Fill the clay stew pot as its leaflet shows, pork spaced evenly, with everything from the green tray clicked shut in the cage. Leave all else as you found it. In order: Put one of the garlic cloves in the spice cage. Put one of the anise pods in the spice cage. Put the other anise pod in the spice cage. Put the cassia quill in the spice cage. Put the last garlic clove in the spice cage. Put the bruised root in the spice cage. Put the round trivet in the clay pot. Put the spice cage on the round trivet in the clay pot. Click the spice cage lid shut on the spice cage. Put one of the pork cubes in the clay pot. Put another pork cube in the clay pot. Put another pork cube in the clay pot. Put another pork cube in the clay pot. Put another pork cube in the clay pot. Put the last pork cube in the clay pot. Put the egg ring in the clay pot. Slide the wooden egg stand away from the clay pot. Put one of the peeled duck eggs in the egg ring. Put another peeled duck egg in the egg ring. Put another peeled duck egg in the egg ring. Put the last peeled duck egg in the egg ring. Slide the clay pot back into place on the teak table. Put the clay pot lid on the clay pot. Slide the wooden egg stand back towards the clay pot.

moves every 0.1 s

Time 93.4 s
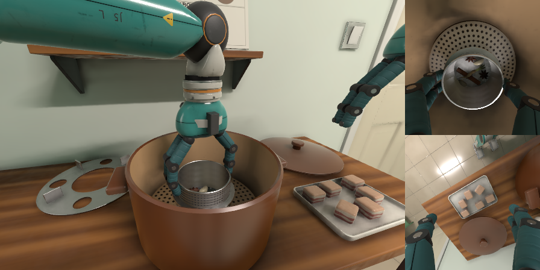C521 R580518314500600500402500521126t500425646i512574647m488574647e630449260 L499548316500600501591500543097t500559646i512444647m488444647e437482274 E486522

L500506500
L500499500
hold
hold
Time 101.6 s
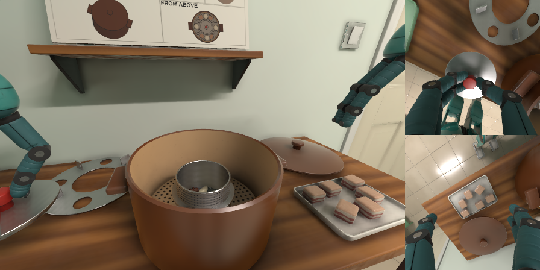C521 R580518314500600500402500521126t500425646i512574647m488574647e630449260 L442532290500600500576500565012t500513645i512484646m488483646e383472245 E486522

L552464522
L553468523
L557479525
L560491526
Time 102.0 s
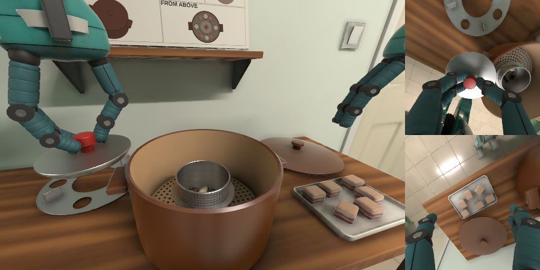C521 R580518314500600500402500521126t500425646i512574647m488574647e630449261 L466519301500600500576500565012t500513645i512484646m488483646e402468263 E486522

L559506526
L556517525500500499500
L549522523
L541521519
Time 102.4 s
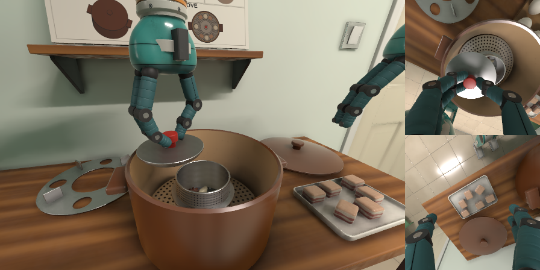C521 R580518314500600500402500521126t500425646i512574647m488574647e630449260 L490525311500600499576501565012t500513645i512484646m488483646e426470273 E486522

L530518515
L520516510
L510516505t500476488m500522491
L503517502
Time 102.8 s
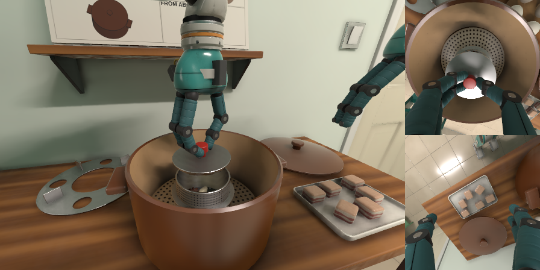C521 R580518314500600500402500521126t500425646i512574647m488574647e630449260 L499532315500600499576500565012t500513645i512484646m488483646e437473275 E486522

L499511501
hold
hold
hold
L500500500
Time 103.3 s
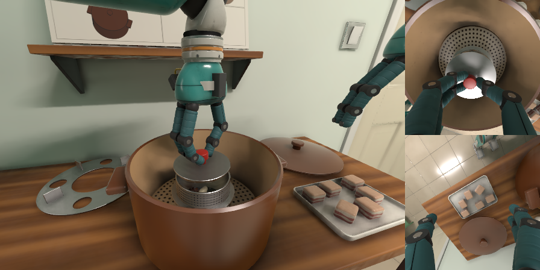C521 R580518314500600500402500521126t500425646i512574647m488574647e630449260 L499535316500600500576500565012t500513645i512484646m488483646e437475275 E486522

L500502501
L500503501
L501504501499500500500
L501504502
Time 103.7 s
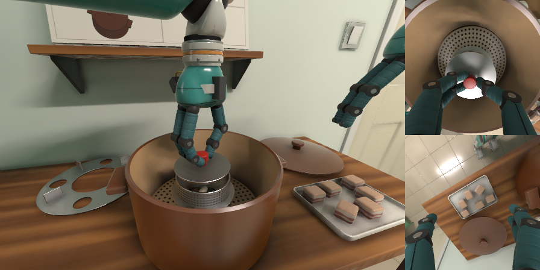C521 R580518314500600500402500521126t500425646i512574647m488574647e630449260 L500536316500600499576500565012t500513645i512484646m488483646e437475275 E486522

L501504502
L501503501
L500503501
L500504501
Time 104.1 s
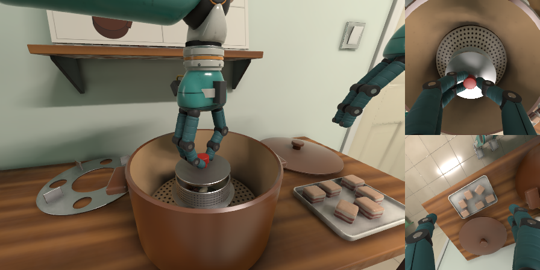C521 R580518314500600500402500521126t500425646i512574647m488574647e630449260 L500538317500600499576500565012t500513645i512484646m488483646e438476275 E486522

L500505500
L500504500
L500504500
L500504500
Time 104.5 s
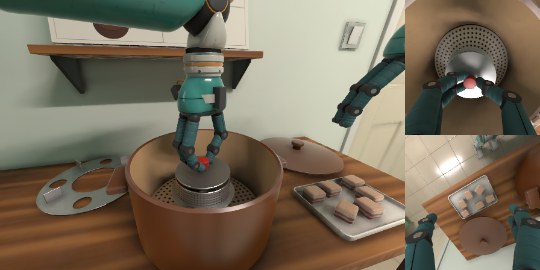C521 R580518314500600500402500521126t500425646i512574647m488574647e630449260 L500540317500600499576500565012t500513645i512484646m488483646e438477275 E486522

L500504500
L500504500
L500505500
L500506500499500499500
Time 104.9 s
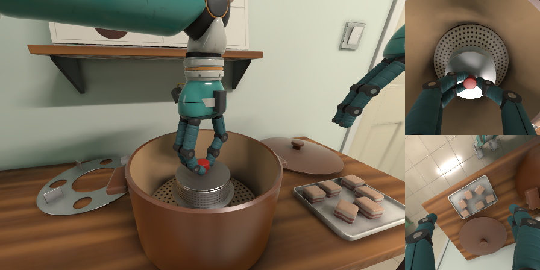C521 R580518314500600500402500521126t500425646i512574647m488574647e630449261 L500541317500600499576500565012t500513645i512484646m488483646e438478275 E486522

L499506500
L499507500
L500508500
hold
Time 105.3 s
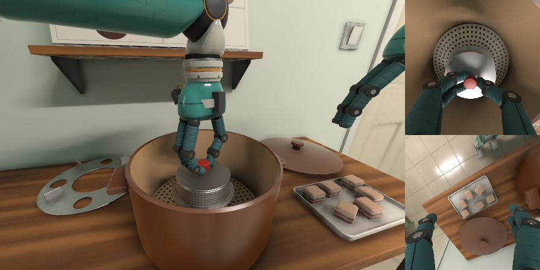C521 R580518314500600500402500521126t500425646i512574647m488574647e630449261 L500541317501600499576500565012t500513645i512485646m488483646e438478275 E486522

R500500501 L500500500
hold
hold
hold
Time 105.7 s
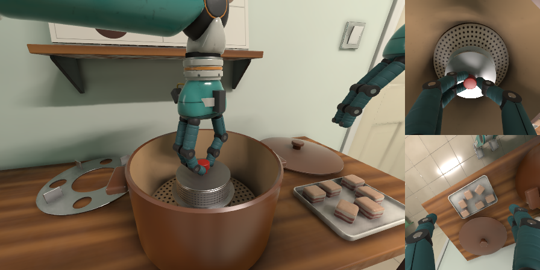C521 R580518314500600500402500521126t500425646i512574647m488574647e630449261 L500541317501600498576500565012t500513645i512485646m488483646e438478275 E486522

hold
hold
L499499500
L499498500
L500497500
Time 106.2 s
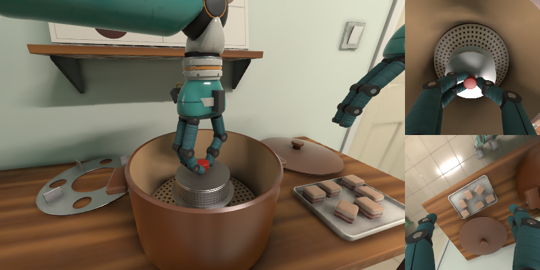C521 R580518314500600500402500521126t500425646i512574647m488574647e630449260 L500541317501600498576500565012t500513645i512485646m488483646e438478275 E486522

L500496500
hold
hold
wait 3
L501502500
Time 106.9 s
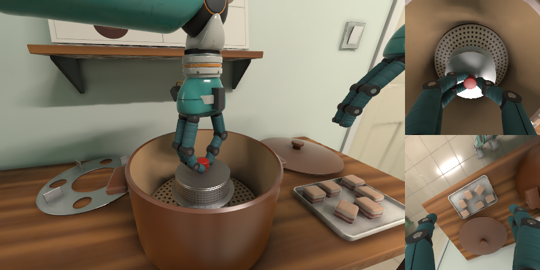C521 R580518314500600500402500521126t500425646i512574647m488574647e630449260 L500540317501600498576500565012t500513645i512485646m488483646e438478275 E486522

L501504500
hold
L500501500
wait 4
L500501500
Lm500522490
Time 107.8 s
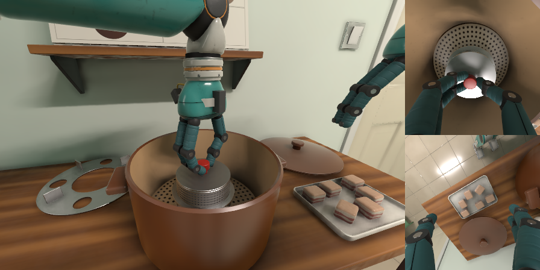C521 R580518314500600500402500521126t500425646i512574647m488574647e630449261 L500541317501600498576500565012t500513645i512485646m488483646e438478275 E486522

hold
hold
R505511507500495500500t500508500i500492500m500492500 Lt500487495i500510497m500512496
R510523515500489500500t500512500i500488500m500488500 L499500500t500499500i500501500m500500501
R516535523500482500500t500511500i500489500m500489500 L500492500t500501500i500499500m500498500
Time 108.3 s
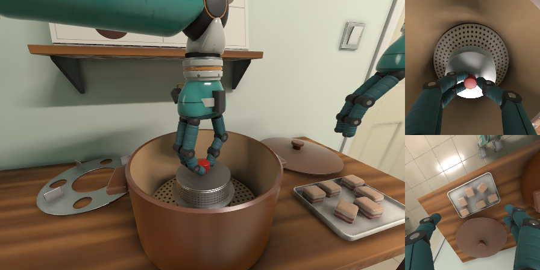C521 R583524319500600500401500510112t500435646i512564647m488564647e629451262 L500541317501600498576500565015t500515646i512484646m488482647e438478275 E486522

R519541528500476500500t500508499i500490499m500490499 L498482499t500502500i500497500m500497500
R520543529500475500500t500507500i500489500m500489500 L489476497t500503499i500497499m500497499
R518540526501478500500t500506500i500489500m500489500 L476477492t500510500i500492500m500493500
R514531520501483500500t500506500i500488500m500488500 L460479486500498500500t500512500i500491500m500491500
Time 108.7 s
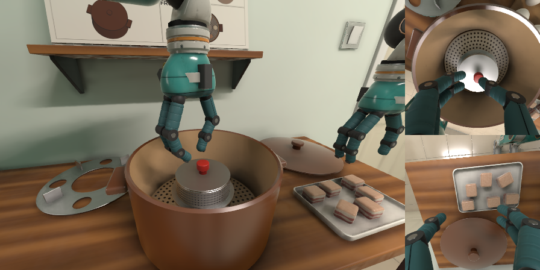C521 R590540329500600499402500479093t500442646i512553647m488553647e626459269 L495532315501600499576500565023t500519645i512480646m488478646e432474274 E486522

R509520514501489500500t500507500i500489500m500489500 L449479481500495501500m500494500
R504510507t500508500i500489500m500489500 L443480479500493501500t500505500i500496501
Rt500508500i500488500m500488500 L442481478500492500500
R501500500t500509500i500489500m500489500 L441484477499491500500i500499500
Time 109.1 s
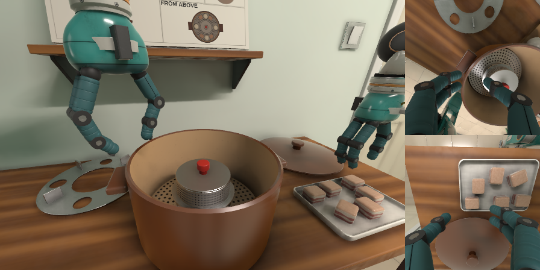C521 R593546333500600500405500470068t500452646i512537647m488537647e625462271 L468522305501600500568499573039t500529646i512473647m488472646e408469267 E486522

Rt500509500i500495500m500495500 L442488476499491501500
Rt500509500i500496500m500496500 L446494476499491501500
Rt500511500 L448500475500491500500i500499500
Rt500507499i500492499m500492499 L447502474500490500500
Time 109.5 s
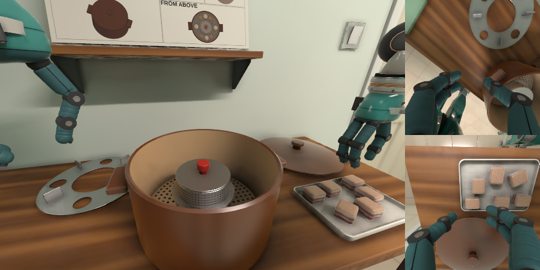C521 R593546333500600500405500470051t500464646i512532647m488532647e626461271 L445520295501600500558499582039t500529646i512472646m488472646e388467251 E486522

Rt500502500i500499500m500499500 L444500474500490501500
Rt500502500 L442498474499490501500
L441496475499491500500
L444495477500492500500
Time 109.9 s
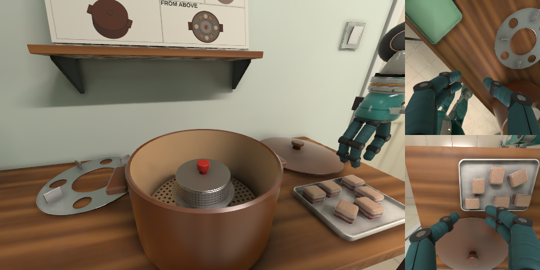C521 R593546333500600500405500470047t500467646i512531647m488531647e626461271 L419519284500600500545500589039t500529646i512472646m488472646e373464229 E486522

L449495479500493500500
L460497484500495501500
L472498489
L486499495500499500500
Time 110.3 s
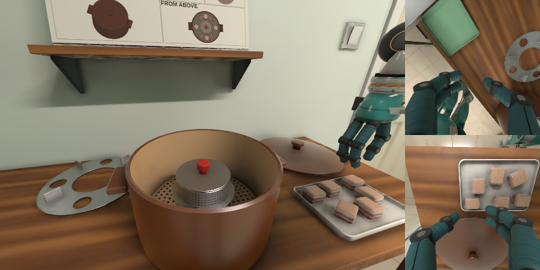C521 R593546333500600500405500470047t500467646i512531647m488531647e626461271 L404518277500600501540500592039t500529646i512472646m488472646e368460213 E486522

L495499499
hold
hold
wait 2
R500511498500501500500
